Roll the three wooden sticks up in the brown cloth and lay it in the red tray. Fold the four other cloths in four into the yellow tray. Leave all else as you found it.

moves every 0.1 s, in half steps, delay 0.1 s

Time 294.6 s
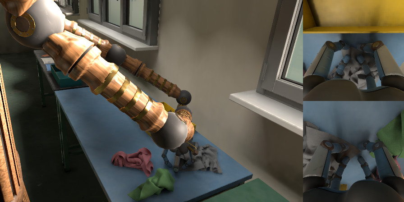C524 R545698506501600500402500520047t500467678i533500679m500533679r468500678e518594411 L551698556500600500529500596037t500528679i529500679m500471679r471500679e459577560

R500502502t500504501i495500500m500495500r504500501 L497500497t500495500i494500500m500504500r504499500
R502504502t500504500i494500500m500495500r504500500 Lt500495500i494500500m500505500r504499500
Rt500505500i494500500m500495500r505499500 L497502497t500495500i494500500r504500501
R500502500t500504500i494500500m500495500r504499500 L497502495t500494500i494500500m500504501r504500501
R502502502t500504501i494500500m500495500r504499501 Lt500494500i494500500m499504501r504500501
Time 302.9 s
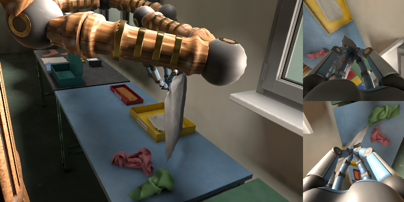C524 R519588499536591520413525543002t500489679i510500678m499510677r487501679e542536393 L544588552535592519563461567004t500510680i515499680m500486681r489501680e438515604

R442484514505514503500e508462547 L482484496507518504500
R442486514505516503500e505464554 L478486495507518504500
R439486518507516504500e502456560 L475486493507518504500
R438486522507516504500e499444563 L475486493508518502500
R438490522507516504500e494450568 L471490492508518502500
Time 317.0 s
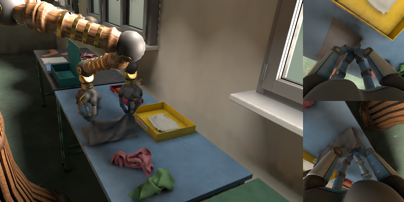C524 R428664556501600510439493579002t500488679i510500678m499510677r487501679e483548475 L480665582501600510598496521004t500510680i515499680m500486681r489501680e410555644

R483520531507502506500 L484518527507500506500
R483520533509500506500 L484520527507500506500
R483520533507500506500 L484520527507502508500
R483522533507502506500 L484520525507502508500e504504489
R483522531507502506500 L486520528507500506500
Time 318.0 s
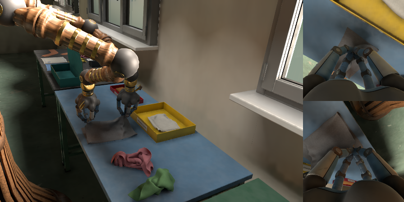C524 R419677574490597522443476578002t500488679i510500678m499510677r487501679e478565480 L473677598490597523598506520004t500510680i515499680m500486681r489501680e410559641

R485524532509502506500 L486522526509502506500
R483524531509500506500 L487524524509500506500
R484524529509500506500 L487524524509502506500
R484526527509502506500 L487526522509502506500
R487530524509502506500 L488528520509500506500
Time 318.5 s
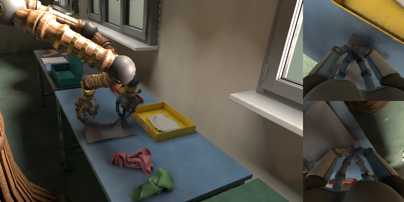C524 R415684583484594530445466577002t500488679i510500678m499510677r487501679e474572482 L470684605484594531598511519004t500510680i515499680m500486681r489501680e410563638

R490532520511502506500 L488530518509500506500e505518468
R491534514509500504500 L491532514507502504500e505518468
R495532505502500500500 L495532505502502500500
R498528498497500497500 L498528498497500497500
R501522494495500497500 L501520494495500495500
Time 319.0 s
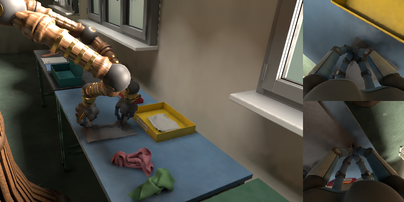C524 R413693588480591536447459575002t500488679i510500678m499510677r487501679e470580482 L468693609480591536597514519004t500510680i515499680m500486681r489501680e411568631

R501514494495500497500 L501512494495500495500
R499506496 L499506496
Rr511500494
hold
hold
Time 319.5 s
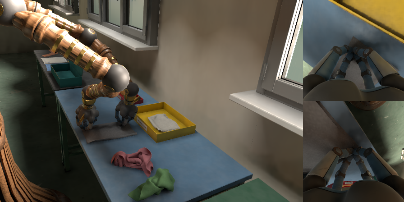C524 R413696587482593533447463576001t500489678i510500678m499510677r489499678e470581484 L468696608482592534597512519004t500510680i515499680m500486681r489501680e410570631

R500500500498500500500t500505497i489500494r509501495 L498500502496500499500t500489494i485501492r513499492
R500498500497500497500t500493500i503500499m501505500r496501499 L498498502t500503498i499501496m500501496r499499497
R498498502495500497500t500472503i528500502m501526503r469501503 L496496501495500497500t500530503i525501500m500475500r467499504
R496498501495500497500t500454503i541500502m501547502r457501502 L496496499495500497500t500546499i537501500m500460499r452499502
R498496502497500497500t500466500i541500501m500540501r465500501 L498496502495500497500t500540499i540501500m500465500r464499499
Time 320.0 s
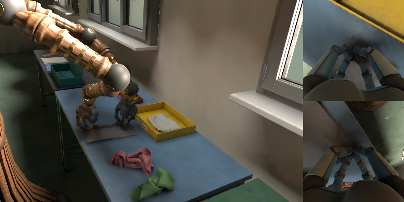C524 R414696587483594531446465577018t500480679i516500678m500517678r482500678e470580486 L468696608483594531598512518016t500518680i519499678m500482679r482501679e409570633

R498498498497500497500t500472499i528500499m500527499r475500499 L496496499t500519497i526500499m500473499r466500498
R498502498495500497500t500472499 L498498500496500499500t500508498r472500498
R498500500495500497500t500474500 L500498500495500497500t500504499r475501499
R500498500t500478501m500502500 L498498500i502500500r481501500
R498498498496500499500t500485502 L496496499497500497500r486501501
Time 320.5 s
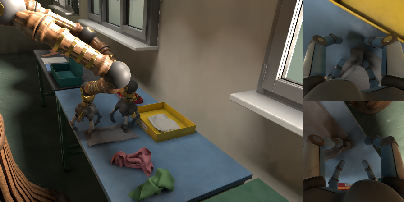C524 R414695587486595526445471578099t500440676i559500679m500559679r441500679e471579489 L469695608486595526598510518097t500559679i559500679m500441679r440499676e407569638

R498498498496500499500 L498494500497500497500r491501502
R498496500496500499500t500496502 L498492502497500497500r495501502
R498494500497500497500t500500502 L498492500496500499500r500500502
R496490499497500497500t500504502 L498488500497500497500r505500501
R497472497495500497500t500510501 L498472500495498497500r511500501e495482522
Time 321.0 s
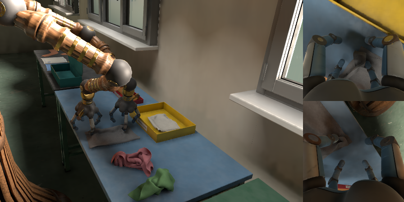C524 R414693586488597522445475580112t500428678i559500679m500559679r441500679e471578492 L469693607488597522598509517099t500560679i559500679m500440679r428501678e405568642

R499456496491498494500t500510500 L499456504491496494500r510500500e492472535
R500450492489496494500t500508499 L499448506488494491500r508500500
R503450484487494493500 L496448509486490491500
R512460472489488494500 L490460516489480494500
R521474458491480494500e522448501 L485472523493472494500
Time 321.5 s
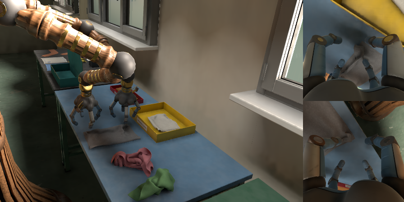C524 R415682584493599514442485580100t500440679i559500679m500559679r441500679e475570497 L469682608494599513598503522099t500560679i559500679m500440679r439500679e400562654

R531482443493478494500e523446487 L477482530495470495500
R538484439495480495500e522448474 L474486533495470495500
R542490437495480495500e521448470 L472490533495470495500
R544494440493480494500 L471492529495470495500
R544498446493480496500 L469496522497470497500
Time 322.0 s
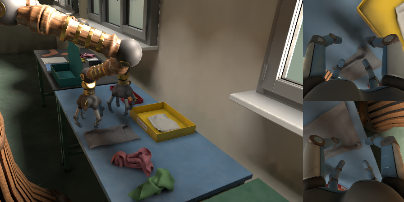C524 R425677569497600507426493567100t500440679i559500679m500559679r441500679e481556492 L463677616497600506588500548099t500560679i559500679m500440679r440500679e389561667

R547502453495480497500 L466500515497470497500
R554504456497482497500 L461504510497470497500e464512523
R558506459497482497500e505474466 L456506507497470497500e462512523
R560508468495482497500e502490462 L453508500497470497500
R560510476495482497500e498506463 L452512494496470499500
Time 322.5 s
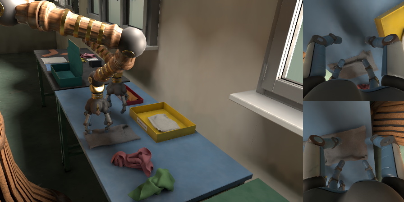C524 R439678556499600503415498552100t500440679i559500679m500559679r441500679e484545483 L454678620499600502569499572099t500560679i559500679m500440679r440500679e377564675

R559514484496484499500e495514464 L449516489498470500500
R557518492498488500500e497510477 L450518487500470500500
R553520499500490498500e496514483 L452520484500474500500
R547520502500492498500e492528482 L456522486500478500500
R536516504500494498500e493524486 L463518490500482500500
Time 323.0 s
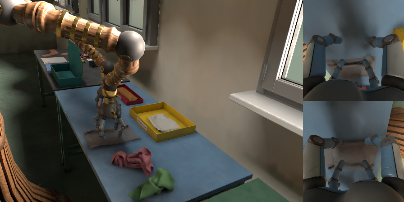C524 R456683552500600500408500540100t500440679i559500679m500559679r441500679e483548474 L440683617500600500546500589099t500560679i559500679m500440679r440500679e366571678

R524512503e498510502 L473512490500488500500
R510506502 L485506495500494502500
hold
hold
hold
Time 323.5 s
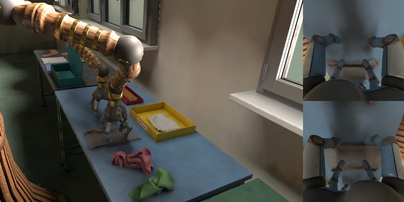C524 R462686553500600500407500537100t500440679i559500679m500559679r441500679e482551473 L435686616500600500537500593099t500560679i559500679m500440679r440500679e362574678

R482494496500498500500t500505500i494500500m500495500r506500500 L514492503t500495500i495500500m500505500r505500500
R462488494t500511500i489500500m500489500r511500500 L530488504t500489500i489500500m500511500r511500500
R446484497t500511500i488500500m500488500r512500500 L544486503500498500500t500489500i488500500m500512500r512500500
R436484501500498500500t500511500i488500500m500488500r512500500 L555484500t500489500i488500500m500512500r512500500
R433488506t500511500i488500500m500488500r512500500 L554486495500498498500t500489500i488500500m500512500r512500500
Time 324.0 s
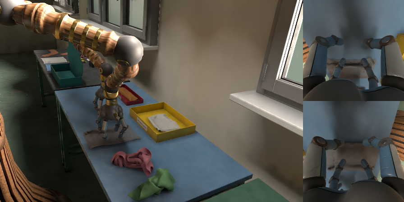C524 R455684552500600500407500536081t500449679i550500679m500550679r450500679e482551472 L441684617499600500536500593081t500550679i551500679m500449679r449500679e366573677

R436494511t500511500i493500500m500490500r507500500 L552492489i493500500m500507500r508500500
R435498519500498500500t500503499i495500498m500495498r505500498 L551496482500498500500t500497499i495500498m500505498r505500498
R435502527t500501500i498500500m500499500r502500500 L551500474500498500500t500499500i498500500m500502500r502500500
R440504534500498500500t500501500i498500500m500499500r502500500 L551504464500498498500i499500500m500501500e550504458
R442506543t500505499i495500499m500495499r505500499 L546506457t500496499i495500499m500505499r505500499e551504454
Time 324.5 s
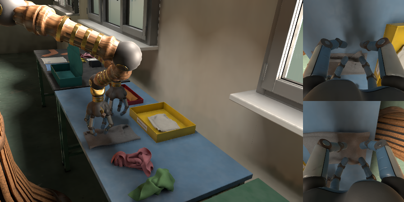C524 R437682556500600500406500535058t500460678i539500678m500538678r461500678e480558479 L457682613499600500535500594060t500540678i539500678m500461678r461500678e378574669

R451510549t500501500i499500500m500499500r501500500 L539510451t500499500i499500500m500501500r501500500e545510450
R458516552500498500500t500501500i498500500m500499500r502500500 L530514445500498498500i499500500m500501500r501500500e541514450
R466524554t500503499i495500498m500496498r505500498 L524522444t500498500i496500499m500504499r505500499
R473532549t500499500i499500500m500500501r501500500e482530555 L519532451t500501500i501500500m500499500r499500500
R484538529t500502500i496500499m500496499r504500499 L509538469t500498499i497500499m500503499r504500499
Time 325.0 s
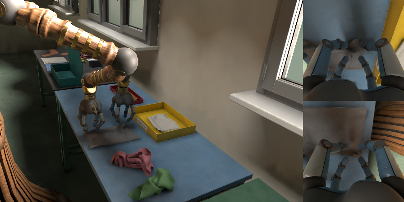C524 R425687570500600500406500533052t500464678i535500678m500536678r465500678e476567495 L468687599499600500533500594055t500538678i537500678m500463678r463500678e390576656

R494540509t500499501i501500501m500502501r499500501 L502540490t500500501i501500501m500499501r498500501
R498536500t500503500i496500499m500497499r504500499 L497536497t500499500i499500500m500501500r502500500
R500526500t500499501i503500501m500503501r497500501 L496526499t500496499i495500498m500505498r506500498
R500514500 L498512500t500493497i490500496m500510496r510500496
hold
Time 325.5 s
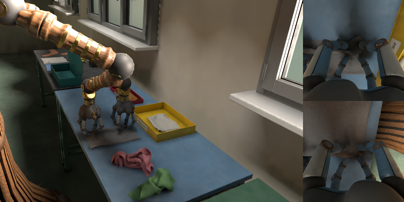C524 R423697574500600500406500533049t500465678i533500677m500534678r467500677e473574500 L469697595499600500533500594051t500536678i535500677m500465677r466500678e392582649

Rt500499500i502500501r498500501 Lt500497499i495500499m500505499r504500499
Lt500500501i500500501m500500501r500500501
Lt500502502i503500502m500497502r497500502
Li504500502m500497502
Li503500502m500497502r497500502
Lt500501501i503500502
Lm500498501
Rt500503500i497500500m500498500r503500500 Lt500499500i499500500m500501500r501500500
Rt500505500i495500500m500496500r505500500 Lt500495498i494500498m500505498r506500498
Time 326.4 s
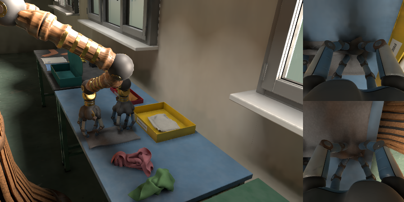C524 R423697574500600500406500533053t500463679i536500679m500537678r463500679e472574499 L469697595500600500533500594044t500533678i531500678m500469678r470500678e392582649

Ri495500500r505500500 Lt500493497i491500496m500509496r509500496
Rt500505500i495500500m500496500r505500500 Li492500497m500508497
Rt500505500i495500500m500496500r505500500 Li495500498
Rt500505500i495500500m500496501r506500500 Lt500498500
Rt500505500i494500500m500496500r506500500 Li498500500r502500500
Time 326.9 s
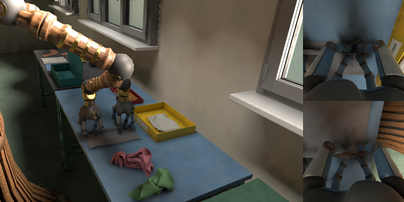C524 R423697574500600500406500533041t500471679i530500679m500532678r470500679e472574499 L469697595500600500533500594029t500527676i523500675m500477674r478500674e392582649

Rt500505500i494500500m500495500r506500500 Lm500502500
Rt500505500i494500500m500495500r506500500 Lt500499500i498500500
Rt500505500i494500500m500495500r506500500 Lt500498500m500502500r502500500
Rt500505500i494500500m500495500r506500500 Li498500500m500502500
Rt500505500i494500500m500494500r506500500 Lt500498500r502500500
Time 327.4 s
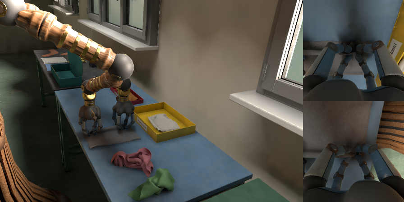C524 R423697574500600500406500533027t500478679i522500679m500525679r478500680e472574499 L469697595500600500533500594026t500525676i520500674m500479675r480500674e392582649

Rt500506500i494500499m500495500r507500499 Lt500498500i498500500m500503499r502500500
Rt500506499i493500499m500494499r507500499
Rt500507499i494500499m500494499r507500499 L498500500t500498500i498500500m499504499r502500500
Rt500507499i494500499m500494499r506500499 Li498500499
Ri494500499m500494499r507499499 Lt500498500r502500500
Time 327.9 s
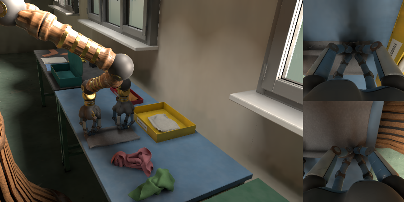C524 R423697574500600500406500533014t500485680i514500680m500519679r486501680e472574499 L469697595500600500533500594020t500522676i518500675m501482674r483500674e392582649

Rt500503499i493501499m500493499r503499499 Li498500499m500502499r502500499
Rt500504498i496501498m500496498r505499498 Lt500498500i498500500
Rt500508496i491501495m500491495r510499495 Lt500498499i498500500m500502500r502500500
Rt500511494i487501492m500487492r515499492 Lm500502500
Rt500512494i486501492m500485492r516498491 Li498500500m500502500
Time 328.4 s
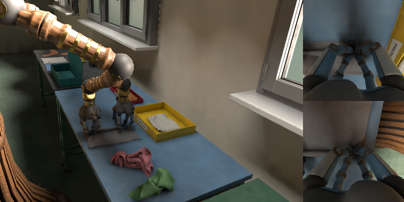C524 R423697574500600500406500533011t500486681i512499680m500517680r487502681e473574499 L469698595500600500533500594015t500519676i515500674m500484674r485500674e392582649

Rt500512494 Lt500499500r502500500
Lm500502499
Li498500499
Lt500499500m500503499
Lr501500499
Li498500499
Lr502500499
Lt500499500
hold
hold
Lt500498499i497499499m500503499
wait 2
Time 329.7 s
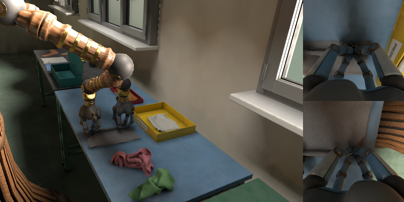C524 R423697574500600500406500533010t500488680i510499679m500517680r488503680e473574499 L469698595500600500533500594011t500517676i514500674m500486674r488500674e392582649

hold
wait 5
R498492498 L498488500
R499480496 L498476498
R499468494 L501466496t500499500
R500460492 L501458494e511478506
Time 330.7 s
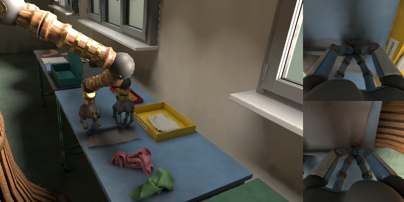C524 R423694574500600501406500533008t500488680i509499679m500515679r488503680e473573499 L469694595500600500533500594010t500516675i514500675m499486675r488500674e392581650

R500456492 L503456495r502500500e513474507
R500458490500498498500 L504456493502498498500i497500499
R501460488501498496500 L504458491503498497500t500498499i496500499m501503499
R503460486501498494500 L504458489501498496500r503500499
R503464486501496496500 L504464489501496496500m501504499
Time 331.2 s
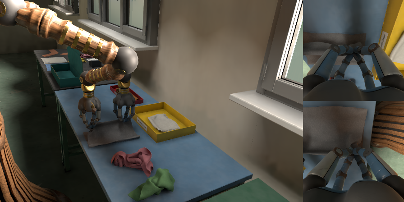C524 R424682571502600501405502532008t500488680i509499679m500515679r488503680e477566495 L471682592502600501532498595010t500516676i514500675m500486675r488500675e393575653

R503468488500496498500 L504470491503498497500
R500476490500498498500 L503476495502498498500
R500484492 L501482496i495499498
R499492496500500498500 L501490496500500498500
hold
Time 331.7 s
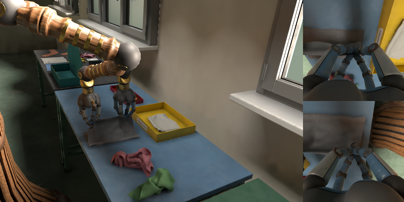C524 R426676568504600503405503530008t500488680i509499679m500515679r488503680e479561492 L472676591504600503530496595009t500516676i514501676m500487675r488500675e394573654

R496500499500500500500 Lt500498500i495499497
Lm500504498
hold
Lt500498499i494499497m500505498r504501498
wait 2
R498490498e505486503 L498490500t500497499
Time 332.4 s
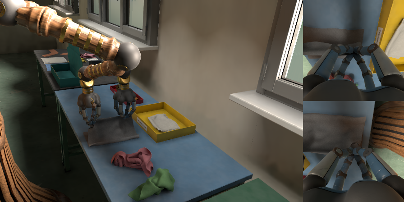C524 R426676568505600503405504530008t500488680i509499679m500515679r488503680e479561492 L472676590505600503530496595009t500515676i514501676m500487676r488499675e394572654

R502476492500498498500 L501476496500498498500
R505460485501498496500 L506460491501498496500e512478501
R507446479503498495500 L509446488503498497500m500506497r505501498
R507440477503498495500 L512440484503498495500i493499497
R507442475501498494500 L510440480503498495500
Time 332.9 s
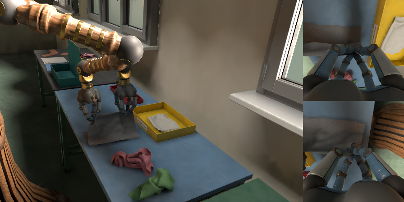C524 R428666565508600505405506529008t500487680i509499679m500515679r488503680e481554489 L474666588507600504528494596008t500515676i514500676m500487676r488499675e396568655

R509442475501498494500 L512440482503498495500
R509442475501498494500 L512440482503498495500
R509442475501498496500 L512442480503498495500e522470492
R510442473503498497500 L513440478503498495500e522468490
R510444471503498495500 L513440478503500495500e521472488
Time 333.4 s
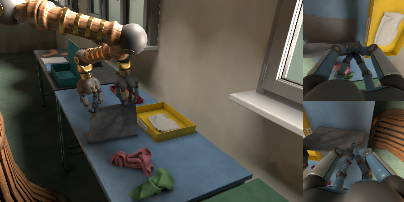C524 R431651559512599507404510528008t500487681i509499679m500515679r488503680e485542481 L477652583512599507526490596008t500515676i514500677m499487676r488499676e400561654

R508444471502500492500 L513442476503500495500e521472486
R508444471502500492500 L512444474503500495500e522472484
R511444470503500495500 L512444472504500493500e525472481
R511446470503500495500 L515444470504500493500
R513448470502500492500 L515444468504500493500
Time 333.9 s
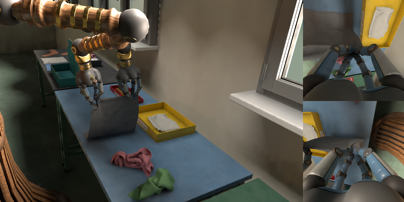C524 R436634550518598511405515528008t500487681i509499679m500515679r488503680e485529470 L482634575518598510525485596007t500515676i514501677m499487676r488499676e406553651

R509462479 L513444466504500493500
R502484492 L513446468504500493500
L509460475503500495500
L504482491r505501497
hold
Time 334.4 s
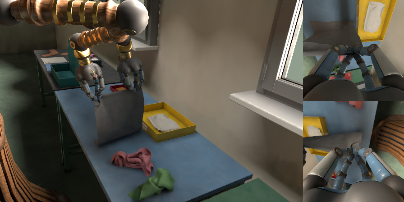C524 R438628546521597511405517528008t500487681i509499679m500515679r489503680e485521464 L486622567523596513525481595007t500515676i514501677m499487676r488499676e412546645

hold
hold
hold
hold
hold
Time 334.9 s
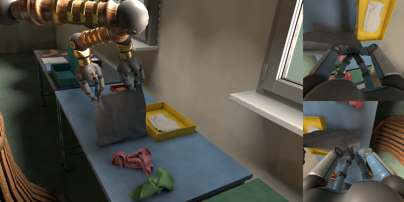C524 R438628546521597511406517528008t500487681i509499679m500515679r488503680e485521464 L486622567523596513524481595007t500515676i514501677m499487676r488499675e412546645

R496496501 L498496502e503492497
R496484501e500480500 L498484502e502480498
R496468501e500466500 L497468503e500470500
R494458501e500458498 L497458503e500462500
R494458501e500458498 L496456501e500462498
